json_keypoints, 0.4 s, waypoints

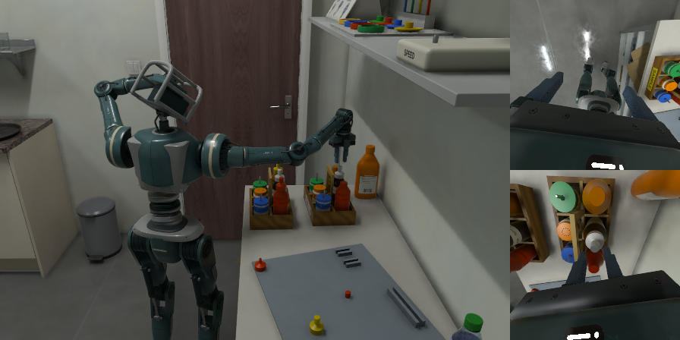R 396 -684 267, -2 0 -100, 53 -85 -1, 31. L 334 114 407, 0 0 -100, 0 -100 0, 110. Base. Camera -1355 -755 982, 88 24 -41, 26 -97 -1
{"right": {"points": [397.8, -683.6, 386.6, 382.2, -662.7, 266.7, 409.3, -705.6, 266.4]}, "left": {"points": [333.7, 114.0, 527.0, 333.7, 49.0, 407.0, 333.7, 179.0, 407.0]}, "base": [0.0, 0.0, 0.000]}

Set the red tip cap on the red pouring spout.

{"right": {"points": [398.2, -683.4, 386.5, 382.6, -662.6, 266.7, 409.7, -705.5, 266.4]}, "left": {"points": [333.8, 114.1, 526.7, 333.8, 49.0, 406.7, 333.8, 179.0, 406.7]}, "base": [-0.1, -0.1, -0.012]}
